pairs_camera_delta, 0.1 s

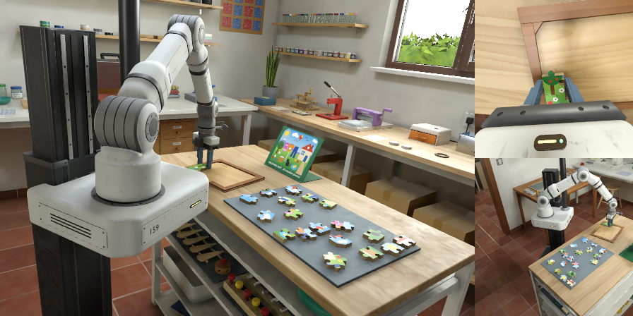R -133 22 1436, -8 95 31, 71 28 -65, 45. Base. Camera 507, 8 -95 -31

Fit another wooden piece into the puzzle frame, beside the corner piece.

position x=+0 y=+1 z=+0 rotation rx=-0.1 ry=+0.0 rz=+0.0 grip=+12 | base forward=+0 left=+0 turn_left=+0.0
